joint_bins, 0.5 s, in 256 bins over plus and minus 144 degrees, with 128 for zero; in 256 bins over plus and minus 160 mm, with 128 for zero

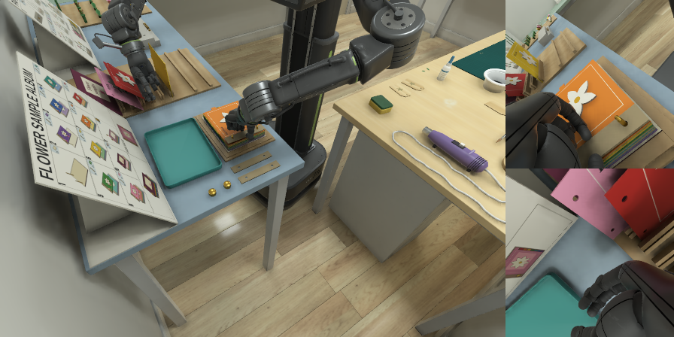R joints 73 31 -88 76 -78 53 -43, 596 -21 902, 18 94 -30, -8 -29 -95, 17, tips 12 24 105, 19 54 105, 5 55 105, -8 34 56, -18 33 50. L joints 69 57 -91 88 117 -61 -84, 467 233 836, 0 1 -100, 18 98 1, 10, tips 14 -23 91, 15 -53 92, 5 -38 54, -8 -35 48, -18 -35 44. Torso joints 725. Base. Camera 845 656 1368, -45 -46 -77, -72 69 1

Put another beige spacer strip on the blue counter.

132 124 118 145 110 129 162 54 128 128 128 128 128 128 128 128 128 128 128 128 128 128 128 128 128 128 128 128 128 128 0 128 128 128 128 128 128 128 128 128 128 128 128 128 128 128 128 128 128 128
